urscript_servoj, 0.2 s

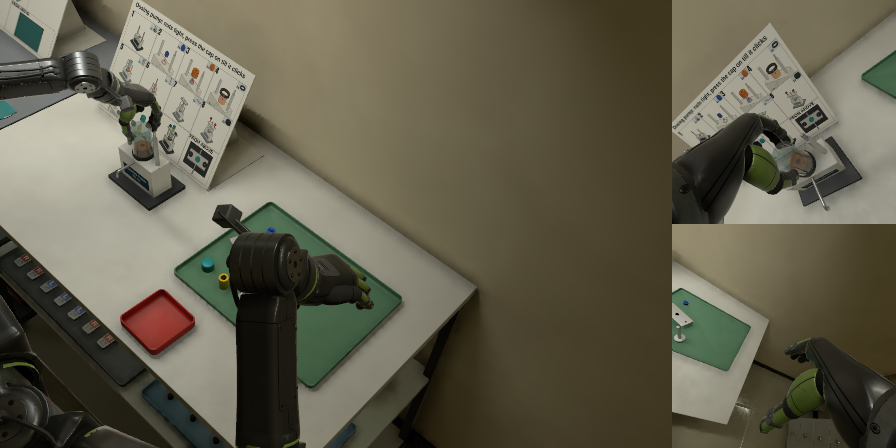R joints 102 64 -50 107 -95 110 -141, 418 -324 1227, 0 0 -100, 100 0 0, 96, tips 15 -12 123, 21 106 124, 4 106 125, -13 107 122, -28 104 102. L joints 79 69 -76 95 64 -63 39, 549 403 966, 0 0 -100, -99 -15 0, 39, tips 15 -19 124, 24 -73 125, 7 -74 125, -10 -40 64, -21 -39 58. Torso joints 405. Base. Camera 9 -709 2017, 50 46 -74, 75 -65 11
servoj([1.7874, 1.1145, -0.8786, 1.8716, -1.6645, 1.9112, -2.4642]) # right
rq_move(0) # right
set_thumb([0.015, -0.012, 0.123]) # right
set_index([0.021, 0.106, 0.124]) # right
set_middle([0.004, 0.106, 0.125]) # right
set_ring([-0.013, 0.107, 0.122]) # right
set_little([-0.028, 0.104, 0.102]) # right
servoj([1.3810, 1.2089, -1.3320, 1.6597, 1.1246, -1.1074, 0.6721]) # left
rq_move(150) # left
set_thumb([0.015, -0.019, 0.124]) # left
set_index([0.024, -0.073, 0.125]) # left
set_middle([0.007, -0.074, 0.125]) # left
set_ring([-0.010, -0.040, 0.064]) # left
set_little([-0.021, -0.039, 0.058]) # left
set_torso([0.405])
set_base([0.000, 0.000, 0.0000])

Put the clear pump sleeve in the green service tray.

rq_move(190) # left
set_thumb([0.016, -0.026, 0.123]) # left
set_index([0.023, -0.069, 0.125]) # left
set_middle([0.006, -0.070, 0.124]) # left
set_ring([-0.010, -0.040, 0.061]) # left
set_little([-0.020, -0.040, 0.056]) # left
